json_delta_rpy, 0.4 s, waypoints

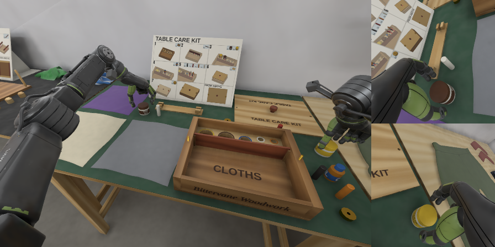R 557 -351 51, -1 -1 -100, 57 -82 0, 64, tips 15 7 124, 24 87 125, 6 87 125, -10 40 65, -21 39 59. L 646 336 50, 0 1 -100, -57 82 1, 64, tips 15 -7 125, 23 -87 125, 6 -86 125, -10 -40 66, -22 -39 59. Base. Camera 107 19 413, 76 18 -63, 22 -97 0

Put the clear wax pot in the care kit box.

{"right": {"position": {"x": -0.1, "y": -0.4, "z": -5.3}, "thumb": {"thumb_x": 0.0, "thumb_y": -0.2, "thumb_z": 0.0}, "index": {"index_x": 0.1, "index_y": 0.4, "index_z": 0.0}, "middle": {"middle_x": -0.2, "middle_y": 0.2, "middle_z": 0.0}, "ring": {"ring_x": 0.0, "ring_y": 0.0, "ring_z": 0.2}, "little": {"little_x": 0.3, "little_y": 0.0, "little_z": 0.0}}, "left": {"position": {"x": 0.8, "y": -0.2, "z": -5.9}, "grip": 0.68, "thumb": {"thumb_x": 0.1, "thumb_y": 0.4, "thumb_z": 0.0}, "index": {"index_x": 0.0, "index_y": -0.2, "index_z": 0.0}, "middle": {"middle_x": 0.0, "middle_y": 0.2, "middle_z": 0.0}, "ring": {"ring_x": -0.1, "ring_y": 0.4, "ring_z": -0.6}, "little": {"little_x": 0.2, "little_y": -0.1, "little_z": 0.0}}, "base": {"forward": -0.2, "left": 0.0, "turn_left": 0.0}}
